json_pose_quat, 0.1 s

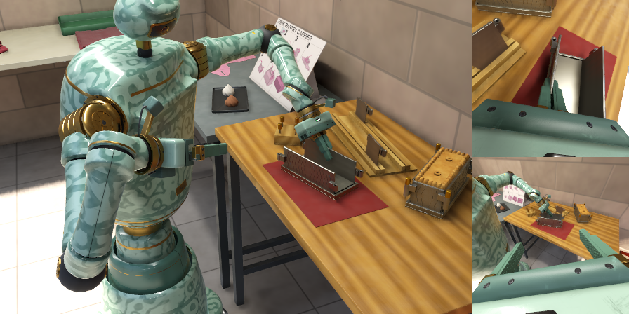R 375 -279 333, 23 91 -35, 96 -16 22, 110. L 520 239 65, 58 -31 -75, -48 -88 -1, 2. Base. Camera 797 -1020 799, -36 79 -50, 92 40 -4
{"right": {"position": [0.375, -0.279, 0.333], "rotation": [0.294, -0.584, -0.575, -0.490], "gripper": 0.110}, "left": {"position": [0.520, 0.239, 0.065], "rotation": [0.084, 0.907, -0.233, 0.340], "gripper": 0.002}, "base": [0.000, 0.000, 0.000]}

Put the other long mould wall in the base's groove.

{"left": {"position": [0.520, 0.239, 0.064], "rotation": [0.085, 0.907, -0.233, 0.341], "gripper": 0.017}}
